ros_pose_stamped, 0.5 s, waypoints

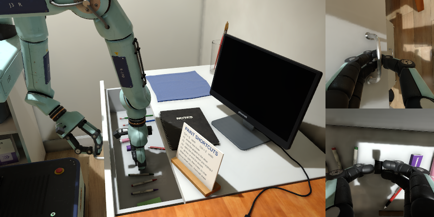R 554 -220 8, 0 0 -100, 0 100 0, 18, tips 0 -25 159, 15 16 159, -15 15 160. L 400 -172 53, 61 -36 -70, -76 -2 -65, 0, tips 0 5 174, 15 -5 176, -15 -2 175. Camera 475 -998 714, 18 84 -52, 98 -21 0
right_pose: {position: {x: 0.5542, y: -0.2196, z: 0.0080}, orientation: {x: 0.002, y: 1.000, z: 0.000, w: 0.001}}
right_gripper: {position: 0.0179}
right_thumb: {thumb_x: 0.0000, thumb_y: -0.0253, thumb_z: 0.1591}
right_index: {index_x: 0.0152, index_y: 0.0156, index_z: 0.1593}
right_middle: {middle_x: -0.0152, middle_y: 0.0145, middle_z: 0.1600}
left_pose: {position: {x: 0.4004, y: -0.1715, z: 0.0529}, orientation: {x: -0.611, y: 0.690, z: -0.369, w: 0.119}}
left_gripper: {position: 0.0000}
left_thumb: {thumb_x: 0.0000, thumb_y: 0.0052, thumb_z: 0.1741}
left_index: {index_x: 0.0152, index_y: -0.0050, index_z: 0.1758}
left_middle: {middle_x: -0.0152, middle_y: -0.0022, middle_z: 0.1750}

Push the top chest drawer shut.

right_pose: {position: {x: 0.5541, y: -0.2198, z: 0.0384}, orientation: {x: 0.002, y: 1.000, z: -0.001, w: 0.001}}
right_gripper: {position: 0.0310}
right_thumb: {thumb_x: 0.0000, thumb_y: -0.0286, thumb_z: 0.1591}
right_index: {index_x: 0.0152, index_y: 0.0256, index_z: 0.1603}
right_middle: {middle_x: -0.0152, middle_y: 0.0252, middle_z: 0.1600}
left_pose: {position: {x: 0.3990, y: -0.1713, z: 0.0550}, orientation: {x: -0.609, y: 0.693, z: -0.368, w: 0.118}}
left_thumb: {thumb_x: 0.0000, thumb_y: -0.0191, thumb_z: 0.1586}
left_index: {index_x: 0.0152, index_y: 0.0170, index_z: 0.1633}
left_middle: {middle_x: -0.0152, middle_y: 0.0133, middle_z: 0.1667}
